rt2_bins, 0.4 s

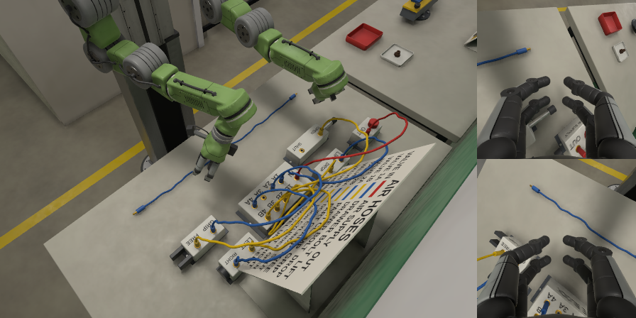R 489 -207 141, -20 -37 -91, -59 79 -19, 20, tips 19 -18 147, 18 18 147, -18 18 146, -18 -17 146. L 541 302 136, -29 55 -78, 46 80 39, 20, tips 19 18 147, 18 -18 147, -18 -18 146, -18 18 146. Base. Camera 931 -476 939, -41 38 -83, 69 72 -1

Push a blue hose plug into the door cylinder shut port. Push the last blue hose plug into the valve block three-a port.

0 96 64 122 106 163 167 215 128 128 128 128 128 128 128 128 128 128 128 128 84 133 125 138 164 84 214 128 128 128 128 128 128 128 128 128 128 128 128 128 128 128
